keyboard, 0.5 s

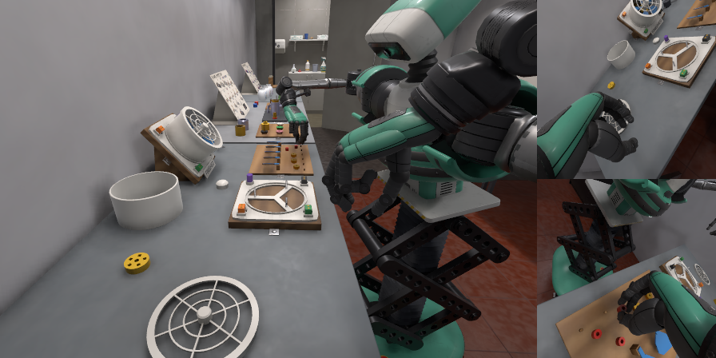R 117 330 1037, -1 100 -1, 44 -1 -90, 5, tips 15 37 124, 24 59 126, 7 55 124, -10 41 57, -21 40 52. L 124 188 314, 0 100 1, 87 0 -49, 24, tips 15 -27 124, 24 -67 125, 6 -66 125, -10 -41 66, -21 -39 60. Camera 1237, -1 43 90, 100 1 0

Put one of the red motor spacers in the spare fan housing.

R> a2 r7 s8 x5 thumb -1 -1 1 index 0 -1 0 middle 0 1 1 ring -1 1 1 little -1 2 1
